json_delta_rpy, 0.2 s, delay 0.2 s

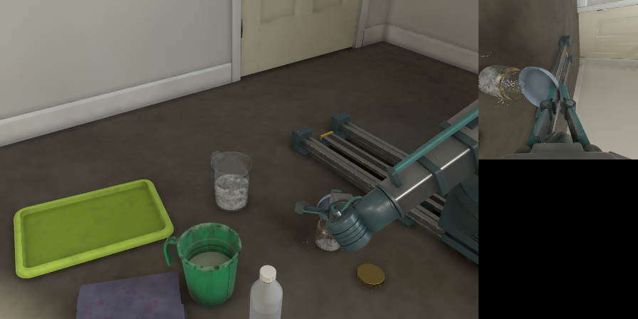R 500 29 168, 3 -93 -36, 3 -36 93, 4. Base. Camera 618 929 869, 12 -82 -56, -99 -15 1

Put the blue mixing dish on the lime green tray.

{"arm": {"position": {"x": -0.3, "y": 0.1, "z": 0.1}, "rotation": {"roll": -0.1, "pitch": -0.2, "yaw": -0.1}, "grip": 0.00}}
